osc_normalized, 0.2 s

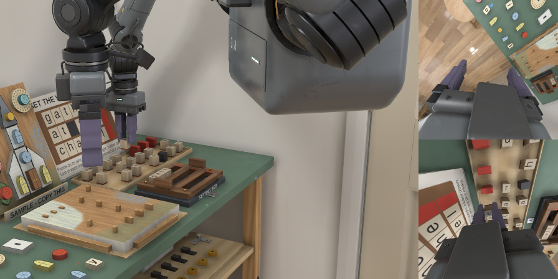R 224 -728 67, 0 0 -100, -82 57 0, 19. L 318 -46 268, 0 0 -100, 0 -100 0, 94. Base. Camera 319 927 587, -18 -94 -31, -98 19 0

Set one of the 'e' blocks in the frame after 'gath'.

[-0.033, 0.056, 0.115, 0.000, 0.000, 0.000, 0.99, 0.000, 0.000, 0.000, 0.000, 0.000, 0.000, -1.00, 0.000, 0.000, 0.000]
